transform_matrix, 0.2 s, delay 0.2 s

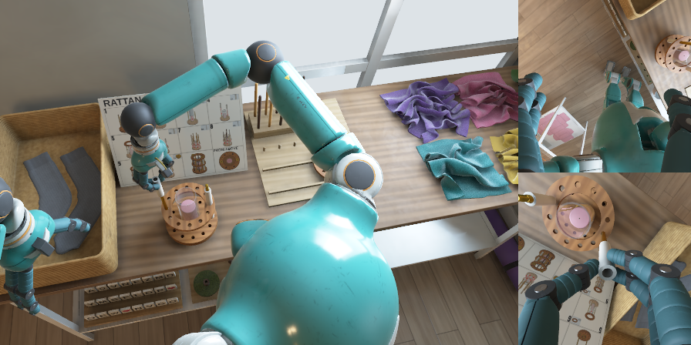R 444 -12 273, 0 3 -100, 10 99 3, 7, tips 0 -13 145, 12 11 146, -12 12 146. L 327 273 496, 0 -1 -100, 27 -96 1, 126, tips 0 75 145, 12 -74 147, -12 -74 147. Base. Camera -57 245 1162, 30 -42 -85, -78 -63 4
right matrix: -0.995 0.098 -0.003 0.444 0.097 0.995 0.034 -0.012 0.007 0.033 -0.999 0.273; gripper: 0.007; thumb: 0.000 -0.013 0.145; index: 0.012 0.011 0.146; middle: -0.012 0.012 0.146
left matrix: 0.962 0.273 0.002 0.327 0.273 -0.962 -0.006 0.273 0.000 0.006 -1.000 0.496; gripper: 0.126; thumb: 0.000 0.075 0.145; index: 0.012 -0.074 0.147; middle: -0.012 -0.074 0.147
base: 0.000 0.000 0.000

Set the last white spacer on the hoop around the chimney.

right matrix: -0.995 0.098 -0.003 0.444 0.098 0.995 0.033 -0.012 0.006 0.033 -0.999 0.220; gripper: 0.000; thumb: 0.000 -0.005 0.142; index: 0.012 0.004 0.144; middle: -0.012 0.007 0.144
left matrix: 0.962 0.273 0.001 0.327 0.273 -0.962 -0.006 0.273 0.000 0.006 -1.000 0.496
